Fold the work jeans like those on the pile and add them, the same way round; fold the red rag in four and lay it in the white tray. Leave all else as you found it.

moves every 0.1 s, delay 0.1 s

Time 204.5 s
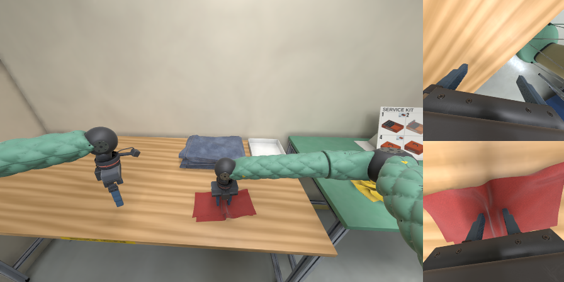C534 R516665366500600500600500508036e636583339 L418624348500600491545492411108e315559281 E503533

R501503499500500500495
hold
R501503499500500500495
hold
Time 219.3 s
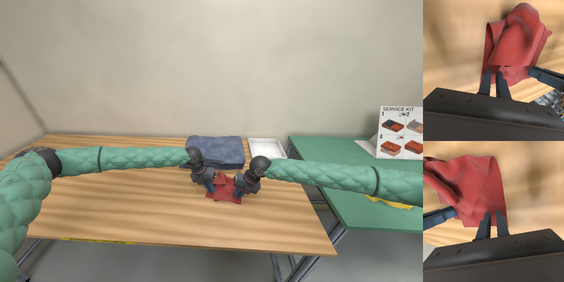C534 R531663374463593506592537487013e662588314 L502663382540591487586458470012e366585343 E503533

R509502479 L487502478500496500500
R510502477499499500500 L487502476499496500500
R509502476499498500500 L487502474499496500500
R508502476 L488502474499496500500
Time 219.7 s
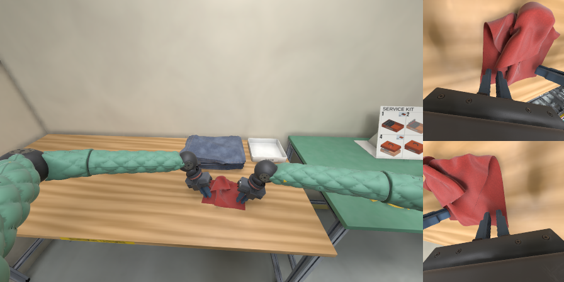C534 R535663367463593505592538489013e666588309 L498663374541591489587458475012e359584338 E503533

R507502476500498500500 L489502474500495500500
R506502476 L490502475500495500500e489501490
R506502476 L491502474499496500500
R504502475499499500500e505498493 L492502473499496500500
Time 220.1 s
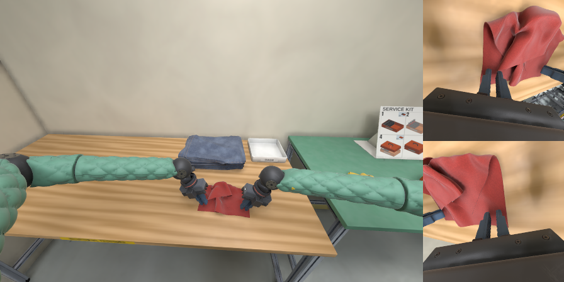C534 R538663358462592505592538491013e671588303 L493663365542591492588458480012e353584333 E503533

R503502475e505499493 L492502473499496500500
R502502475499499500500 L492502473500497500500
R502502475500499500500 L493502473500497500500
R502502475500499499500 L494503472499497500500
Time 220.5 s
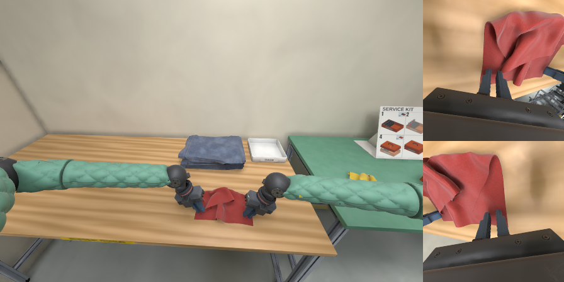C534 R539663349462592504592538492013e674587299 L490663355542590494589457485012e348585329 E503533

R502502474 L494503472499497500500
R502502475499499500500 L494503473499497501500e494503493
R502502474 L495503472500497501500e493503493
R502502475500499500500 L496503472500497500500e495504493
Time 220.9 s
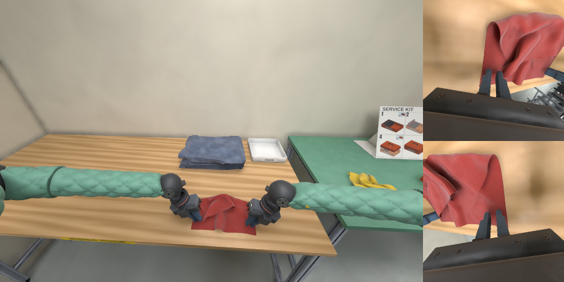C534 R540663340462593504592538493013e677587295 L488663345542591496590458489012e344586324 E503533

R501502476500499500500 L496503473499497500500
R501502478499499500500 L497503476499497500500
R501502481499499500500 L498503478
R500502484 L498503481499498500500
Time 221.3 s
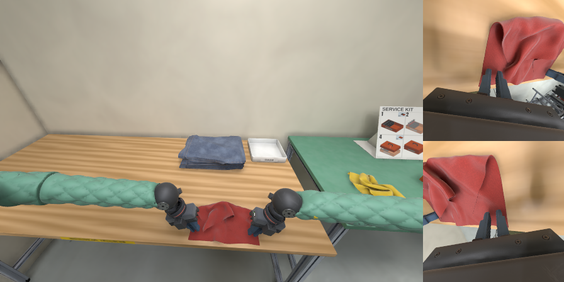C534 R541663331462593503592538494013e679587291 L487663335542591498590458493012e341587321 E503533

R500502488 L499503486
R500502491 L499503490
R500502494 L500503494
L500503496
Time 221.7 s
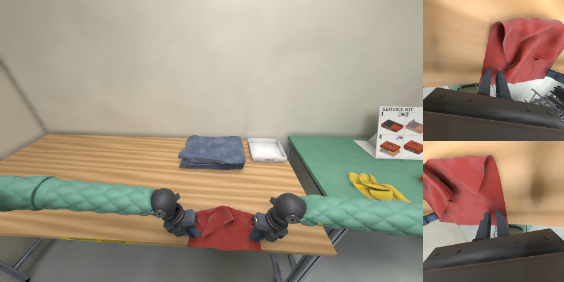C534 R541663327462592503592538494013e680588289 L486663330543590498590457494012e340588319 E503533

hold
hold
R499502495 L500503495
R499502492 L499503491
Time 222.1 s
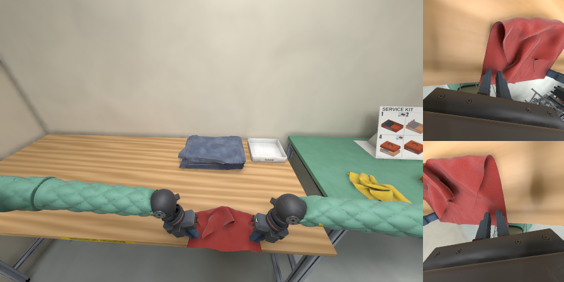C534 R541663326462593503592538494013e680588288 L486663329542591498590457494012e340589319 E503533

R500502489 L499503489
R500502488 L499503488
R500502489 L500503488
R499501491 L499502489
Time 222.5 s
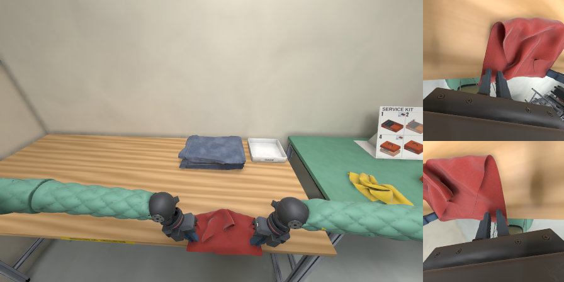C534 R541663323462592503592538495013e681588287 L486663326543590498590457494012e340589318 E503533

R500496494e500496502 L499497493
R500491496 L499491497
R500484498 L499484499e500490503
R501481499 L499481498e499488503
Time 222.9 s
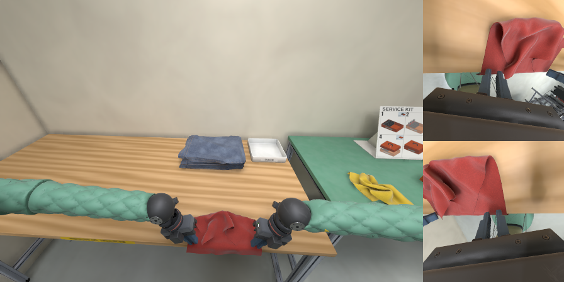C534 R541661321462593502592538494013e681587287 L486661324542591498590458495012e339589318 E503533

R501481499 L499481498e500488503
R500484498 L499484499
R499490498
L500496499
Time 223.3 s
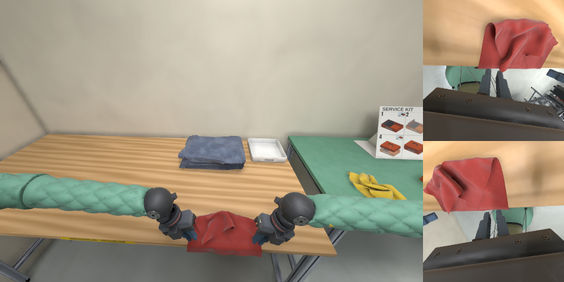C534 R542654321462593502592538494013e682583286 L485654324542591498590458495012e338584318 E503533

R500499500
hold
hold
hold
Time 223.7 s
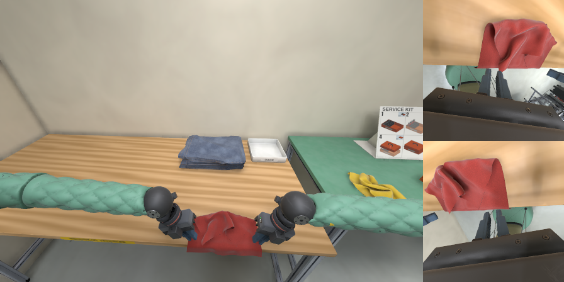C534 R542654321462593502592538494013e682583286 L485654324542591498590458495012e338584318 E503533

hold
L500500499
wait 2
L500499499
hold
B497500500
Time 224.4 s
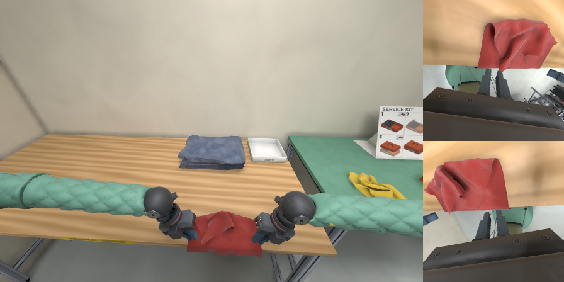C534 R542654321462593502592538494013e682583286 L485654324542591498590458495012e338584318 E503533

B487499500
B474498500
B460497501
B450496501
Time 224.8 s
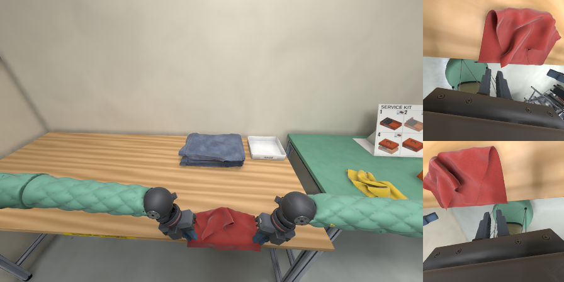C534 R542654319462593502592538494013e682583286 L486654322542590497590457495012e338584318 E503533

B442496501
B437495501
B436495501
B438495500
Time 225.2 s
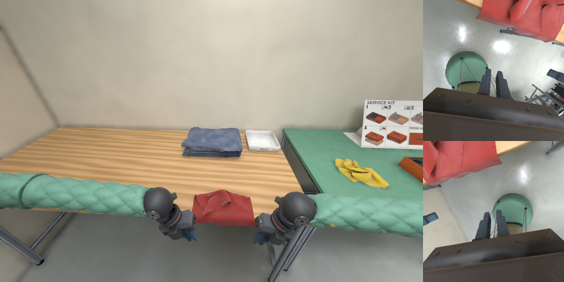C534 R542654321462593503592538494013e682583289 L486654324542591498590457494012e338584322 E503533

B444496500
B452497501
B464498501
B478498500
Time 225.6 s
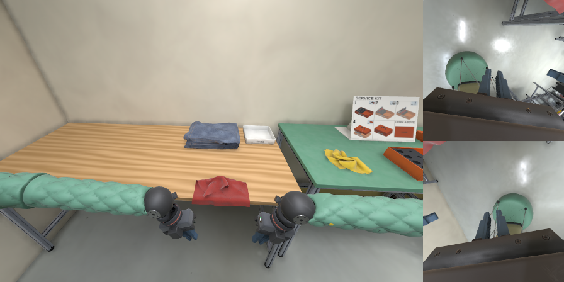C533 R542654322462592503592538494013e682583290 L485654325542591498590458494012e338585322 E503533

hold
hold
hold
R499498497
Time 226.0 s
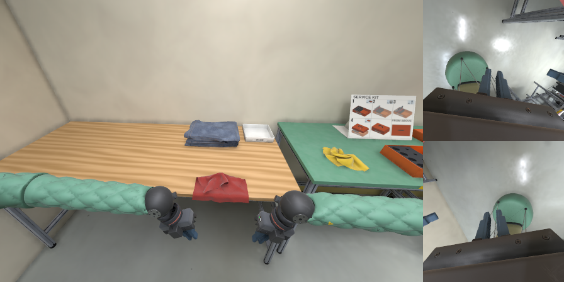C534 R542654322462593502592538494013e682583287 L486654325542591497590458495012e338584319 E503533

hold
hold
hold
hold
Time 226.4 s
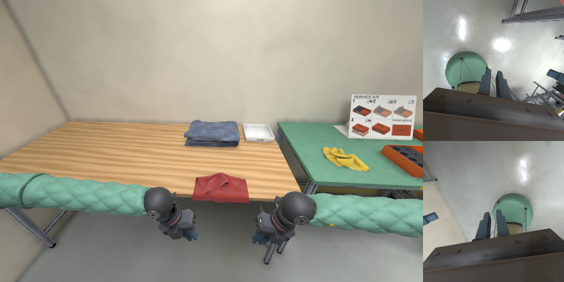C534 R542654321462593502592538494013e682583287 L486654324542591498590458495012e338584319 E503533

L498502501501501501503
L495504503503502502505
L492507504504502504500
L490510506506503505503
